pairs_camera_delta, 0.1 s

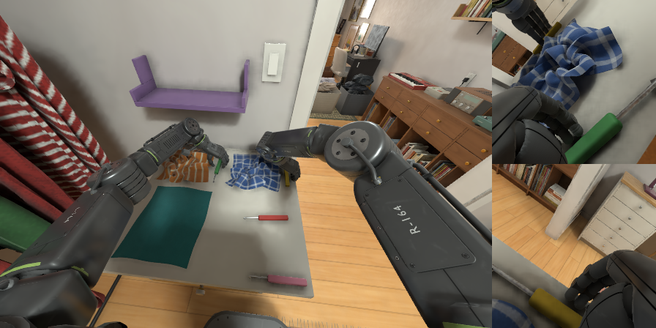R 173 41 690, -1 61 79, 100 8 -6, 30, tips 13 18 105, 18 61 105, 3 60 105, -10 61 102, -23 63 92. L -122 5 722, -1 66 75, -100 -8 6, 31, tips 12 -17 104, 18 -61 106, 3 -61 105, -10 -62 102, -23 -64 92. Base. Head 6 43. Camera 1334, 2 -73 -69

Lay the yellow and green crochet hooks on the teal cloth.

R: position x=+0 y=+0 z=+1 grip=+1 thumb thumb_x=+0 thumb_y=+0 thumb_z=+0 index index_x=+0 index_y=+0 index_z=+0 middle middle_x=+0 middle_y=+0 middle_z=+0 ring ring_x=+0 ring_y=+0 ring_z=+0 little little_x=+0 little_y=+0 little_z=+0 | L: position x=+0 y=+0 z=+1 rotation rx=+0.0 ry=-0.1 rz=+0.1 grip=+1 thumb thumb_x=+0 thumb_y=+1 thumb_z=+0 index index_x=+0 index_y=+0 index_z=+0 middle middle_x=+0 middle_y=+1 middle_z=+0 ring ring_x=+0 ring_y=+0 ring_z=+0 little little_x=+0 little_y=+0 little_z=+0 | base forward=+0 left=+0 turn_left=+0.0 | head pan=+0.1 tilt=+0.0
